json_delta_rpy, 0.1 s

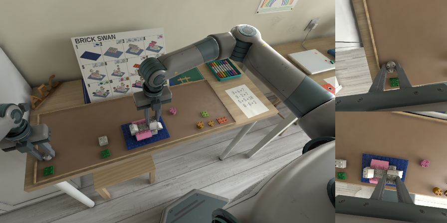R 535 72 94, 0 0 -100, -14 -99 0, 30. L 611 490 31, 0 0 -100, -18 -98 0, 30. Camera 167 268 713, 49 -36 -80, -50 -86 8

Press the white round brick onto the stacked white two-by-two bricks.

{"right": {"position": {"x": 0.0, "y": 0.1, "z": 0.6}, "rotation": {"roll": 0.0, "pitch": 0.0, "yaw": -0.2}, "grip": 0.15}, "left": {"position": {"x": -0.1, "y": -0.6, "z": 8.1}, "grip": 0.15}}
